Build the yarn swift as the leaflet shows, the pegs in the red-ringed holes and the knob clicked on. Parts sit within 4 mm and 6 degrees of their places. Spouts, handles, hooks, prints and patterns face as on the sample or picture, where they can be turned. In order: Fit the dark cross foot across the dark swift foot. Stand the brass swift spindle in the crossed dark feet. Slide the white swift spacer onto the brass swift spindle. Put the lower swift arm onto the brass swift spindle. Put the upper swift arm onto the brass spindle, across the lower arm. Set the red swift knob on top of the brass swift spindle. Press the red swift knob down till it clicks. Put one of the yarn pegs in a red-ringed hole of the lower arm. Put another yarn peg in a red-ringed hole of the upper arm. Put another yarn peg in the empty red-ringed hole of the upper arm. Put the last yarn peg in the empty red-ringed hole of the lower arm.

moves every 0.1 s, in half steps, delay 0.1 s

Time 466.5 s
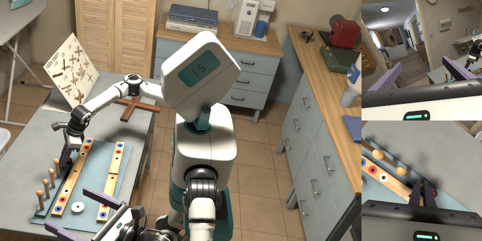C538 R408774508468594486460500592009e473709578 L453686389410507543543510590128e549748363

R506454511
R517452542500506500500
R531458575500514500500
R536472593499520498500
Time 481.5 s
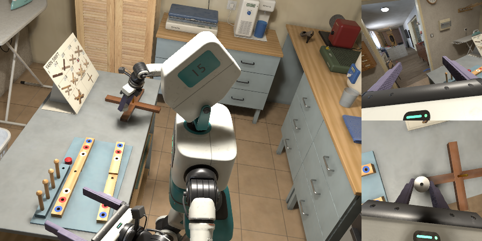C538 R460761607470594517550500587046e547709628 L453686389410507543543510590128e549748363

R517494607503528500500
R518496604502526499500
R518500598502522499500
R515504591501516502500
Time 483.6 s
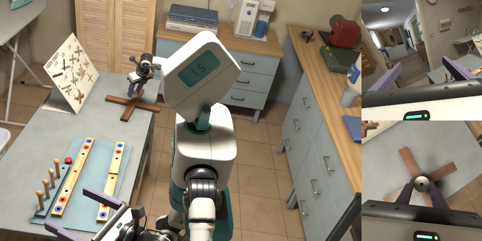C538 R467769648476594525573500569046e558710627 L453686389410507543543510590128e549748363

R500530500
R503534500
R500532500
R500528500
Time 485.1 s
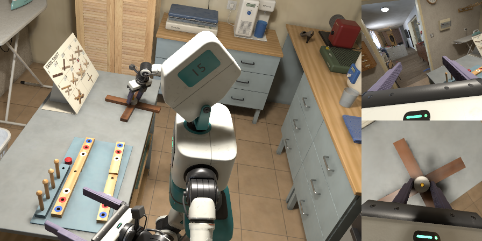C538 R467781648476594525573500569064e558710627 L453686389410507543543510590128e549748363

hold
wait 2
R500488500
R500470497500500500490
R500442493500494500500
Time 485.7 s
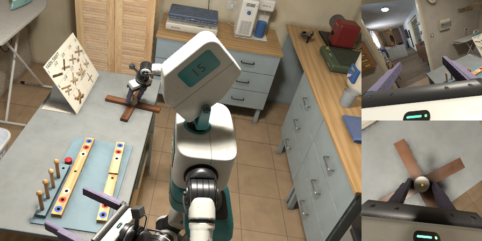C538 R467779648476594525573500569066e558710627 L453686389410507543543510590128e549748363

R498424484499486498500
R497426470499476498500
R497438455499468498500
R497452445498464497500e497508500
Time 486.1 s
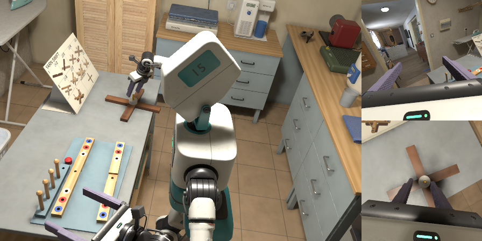C538 R467764643473594521562500578056e559710627 L453686389410507543543510590128e549748363

R495464436498462497500
R495478429498462497500
R497488425498462497500
R498496427499462496500
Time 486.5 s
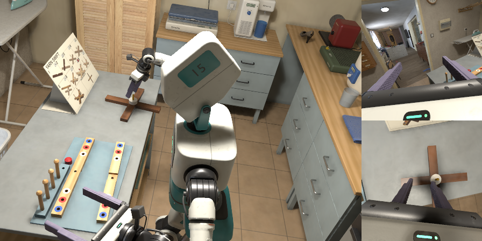C538 R466757628471595512537500593056e558711627 L453686389410507543543510590128e549748363

R498500427500462497500
R497506425499462498500
R497508425498462497500
R498508427498464497500
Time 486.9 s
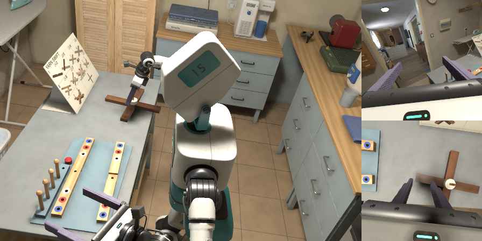C538 R465757612471596503509499600056e556710627 L453686389410507543543510590128e549748363

R498508427498464497500
R498508427500462497500
R498508427500462497500
R499508426500462497500
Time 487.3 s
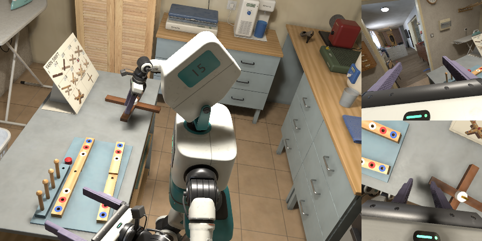C538 R465759595473596495480499598056e551709628 L453686389410507543543510590128e549748363

R499508426500462497500
R498510427500462497500
R499510428500464497500
R499508428500464497500
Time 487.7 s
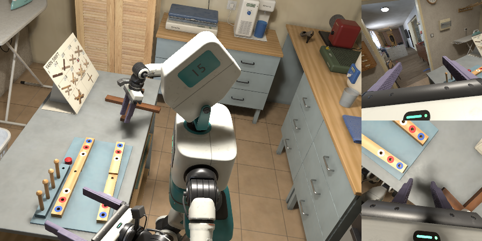C538 R464761579478597489453499588056e542708628 L453686389410507543543510590128e549748363

R499508428500462497500
R501508427500462497500e446488491 Le500498500
R501508427500462497500
R499508428502464499500
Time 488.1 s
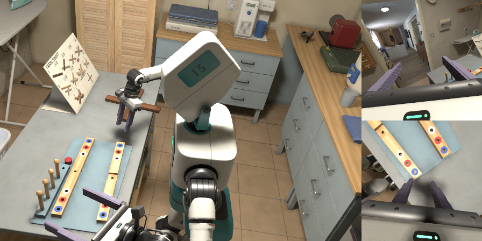C538 R464762563484597484430500571056e530707626 L453686389410507543543510590128e549748363

R499510428502464499500
R499508428500462500500
R499508428502462499500
R500508430502462499500
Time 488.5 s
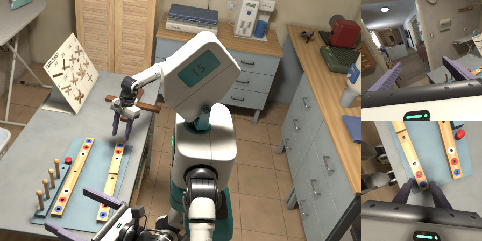C538 R464764547490598482412500548056e515705622 L453686389410507543543510590128e549748363

R500510430502464499500e436488461
R499512431502464499500e436492458
R497512430502462499500e437498455
R499516428500464500500
